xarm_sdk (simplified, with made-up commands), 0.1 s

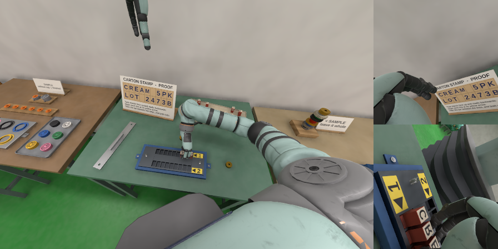R 347 -133 41, 2 29 -96, -97 25 6, 17, tips 13 26 104, 22 60 105, 6 51 104. L 462 -74 470, 0 0 -100, -100 0 0, 81, tips 13 10 103, 20 -89 104, 5 -89 105. Base. Head -23 47. Camera 104 -33 571, 58 -26 -77, -39 -92 3
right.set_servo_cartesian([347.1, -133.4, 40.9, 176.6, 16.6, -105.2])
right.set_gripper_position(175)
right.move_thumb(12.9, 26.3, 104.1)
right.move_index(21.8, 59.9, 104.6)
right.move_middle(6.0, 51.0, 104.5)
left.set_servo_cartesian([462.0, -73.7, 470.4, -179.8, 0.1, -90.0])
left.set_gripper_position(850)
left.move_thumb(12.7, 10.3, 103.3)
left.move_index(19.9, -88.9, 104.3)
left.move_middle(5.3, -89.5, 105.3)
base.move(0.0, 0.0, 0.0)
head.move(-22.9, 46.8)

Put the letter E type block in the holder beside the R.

right.set_servo_cartesian([346.7, -132.5, 39.8, 176.5, 16.6, -105.2])
right.set_gripper_position(198)
right.move_thumb(13.0, 25.5, 104.1)
right.move_index(21.8, 61.9, 104.6)
right.move_middle(6.1, 52.0, 104.4)
left.set_servo_cartesian([462.0, -73.4, 470.5, -179.8, 0.0, -90.0])
left.move_index(20.0, -89.0, 104.3)
left.move_middle(5.4, -89.5, 105.3)
